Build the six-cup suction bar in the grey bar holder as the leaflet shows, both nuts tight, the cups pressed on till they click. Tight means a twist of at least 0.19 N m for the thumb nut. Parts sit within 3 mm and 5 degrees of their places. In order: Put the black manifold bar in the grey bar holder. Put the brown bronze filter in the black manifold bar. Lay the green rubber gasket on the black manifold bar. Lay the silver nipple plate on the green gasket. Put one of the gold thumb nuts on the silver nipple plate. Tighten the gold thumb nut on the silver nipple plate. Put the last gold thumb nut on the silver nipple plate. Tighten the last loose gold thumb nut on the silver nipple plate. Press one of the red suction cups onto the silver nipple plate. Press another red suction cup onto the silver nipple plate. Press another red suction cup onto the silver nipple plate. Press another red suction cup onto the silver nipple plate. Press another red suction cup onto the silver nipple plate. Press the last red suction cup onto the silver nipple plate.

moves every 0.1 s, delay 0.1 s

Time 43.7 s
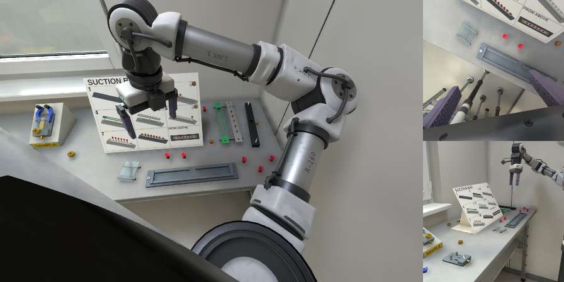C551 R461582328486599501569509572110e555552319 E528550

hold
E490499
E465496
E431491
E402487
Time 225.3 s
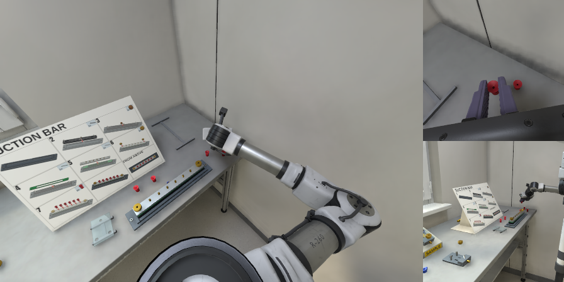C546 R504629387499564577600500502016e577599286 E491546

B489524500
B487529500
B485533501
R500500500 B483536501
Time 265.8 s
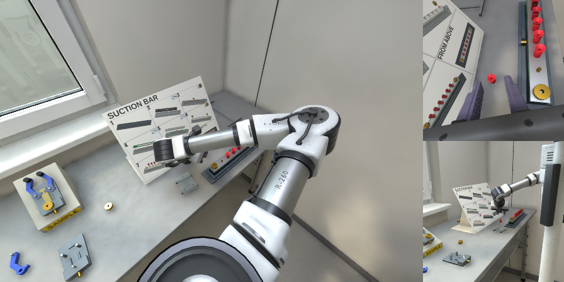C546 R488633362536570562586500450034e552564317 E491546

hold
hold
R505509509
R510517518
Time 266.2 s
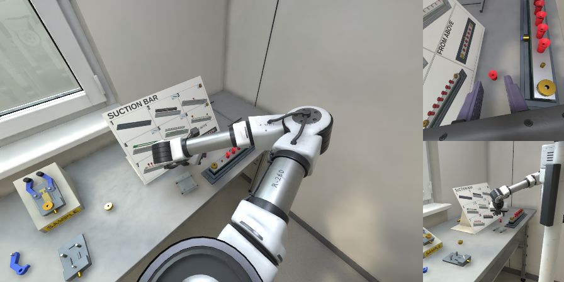C546 R487635362536570562586500450034e552565317 E491546

R511522520
R508522516501499500500
R505520510
R503516506
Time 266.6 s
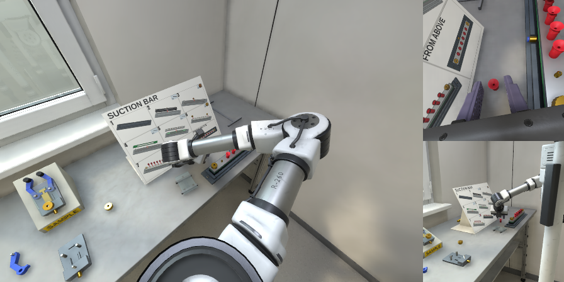C546 R491644370536569563587500450034e553569317 E491546

R502509503
R501504501
hold
hold
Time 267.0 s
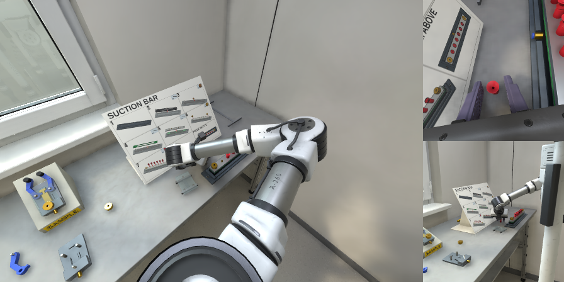C546 R492647371536569563587500450034e553571318 E491546

R500500500500500500466
hold
hold
hold
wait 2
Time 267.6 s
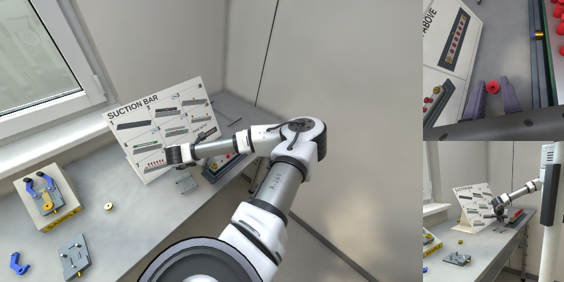C546 R492647371536569563587500450016e553571317 E491546

hold
hold
R500492500
R501483499
R505475497500502500500
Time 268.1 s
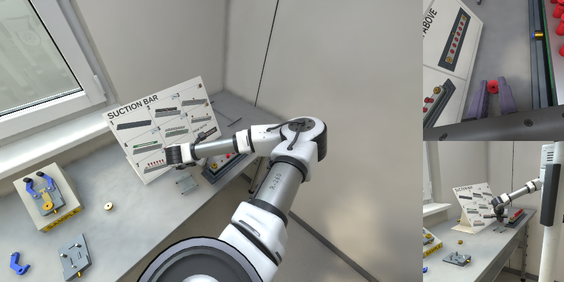C546 R492645371536569563587500450016e553569317 E491546

R511471494500504500500e507480490
R521474487499508500500
R530481481499511500500
R533487480500511500500
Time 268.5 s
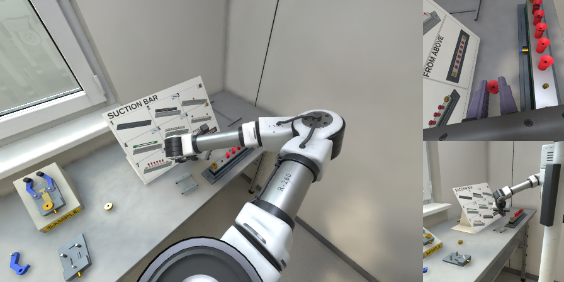C546 R498634367540570559582500443016e559562311 E491546

R531490482500510500500
R526493484500509499500
R521496487500508499500
R514502491500506500500
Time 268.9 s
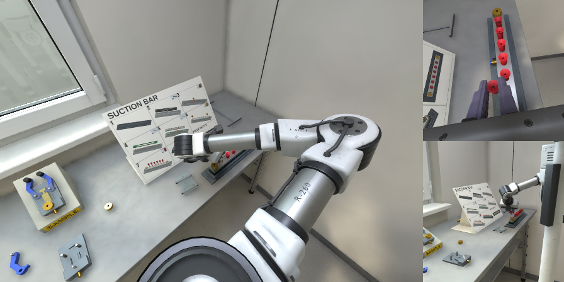C546 R511630359549569553573500431016e565560304 E491546

R508506495
R504506498500501500500
hold
R500500500
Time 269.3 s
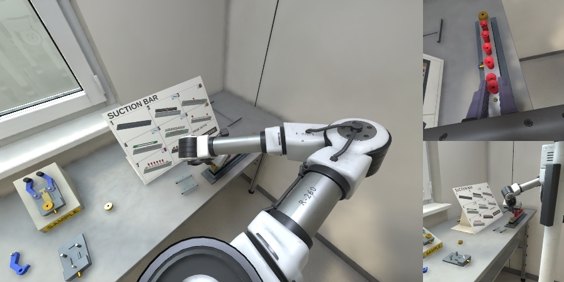C546 R514632358551569551571500429016e566561303 E491546

hold
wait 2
R496501497499500498500
R492503495499500497500
R492505496499500497500
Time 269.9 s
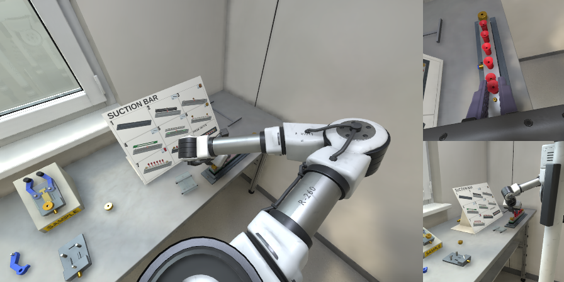C546 R513632357552569551571499429016e564561305 E491546

R495506498
R498505499
R499505500
R499506500
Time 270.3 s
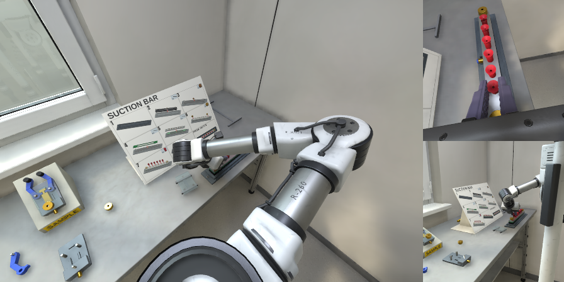C546 R511634356553568550571497429016e562563307 E491546

R500506500
R500507500
R500506500
R500505500
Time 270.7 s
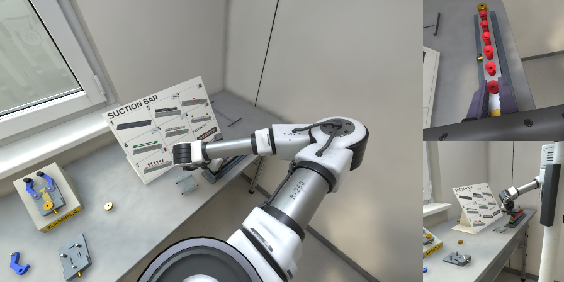C546 R511637356553568550571497429016e562564308 E491546

R501505500
hold
hold
R500503500
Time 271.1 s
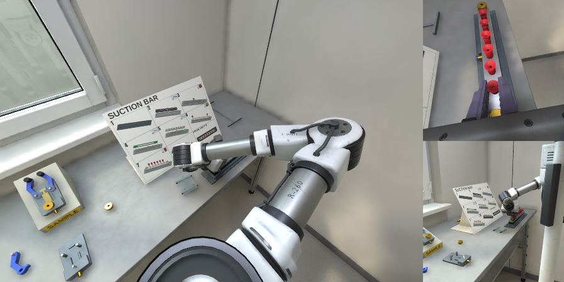C546 R511637357553568551571497429016e562564308 E491546

R500502500499500500515
R500501500499500500514
hold
hold
hold
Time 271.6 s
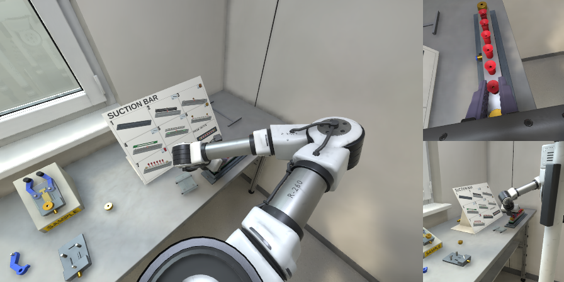C546 R510637356553568550571496430030e562564308 E491546

hold
R500498500
R500490500
R500481500500500500530
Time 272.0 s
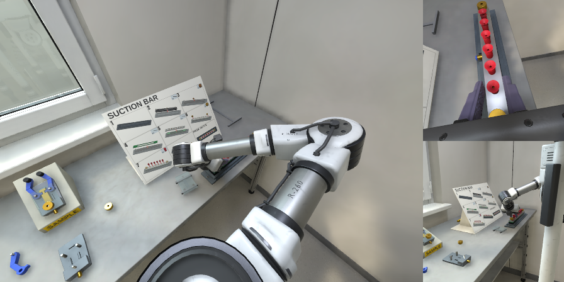C546 R511636356553568550571496429030e562563308 E491546

R500472499
R500467497
R501463490
R501462485e505476484
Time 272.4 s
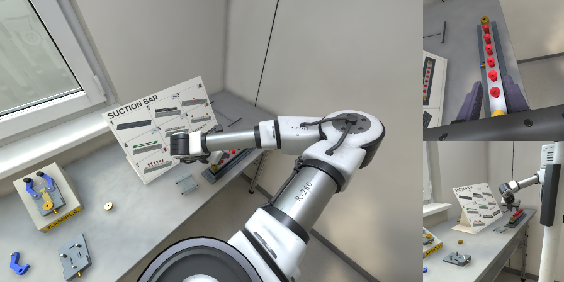C546 R511622354553568550571496430050e564556303 E491546

R500466485
R500472488
R501483491
R500492494
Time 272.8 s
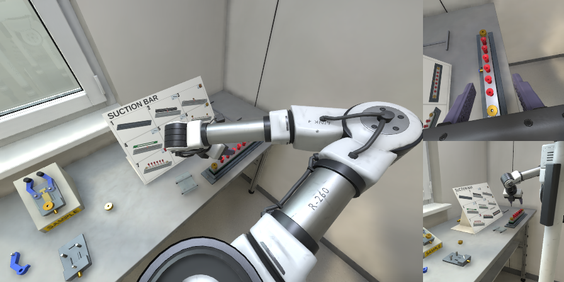C546 R511610349553568550571496430060e565549298 E491546

R500498497
hold
hold
hold
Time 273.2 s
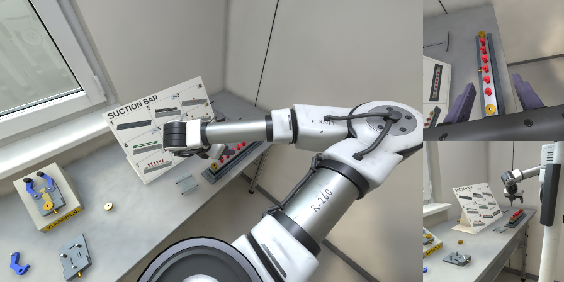C546 R511610348553568550571496430060e565549298 E491546

hold
hold
hold
hold
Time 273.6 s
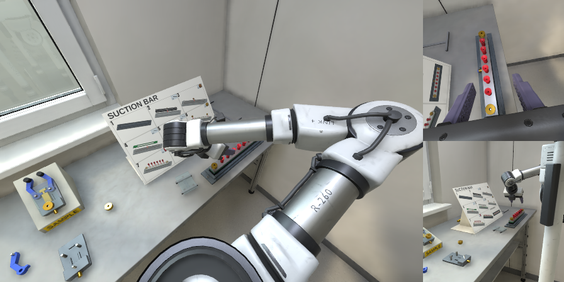C546 R511610348553568550571496430060e565549298 E491546

hold
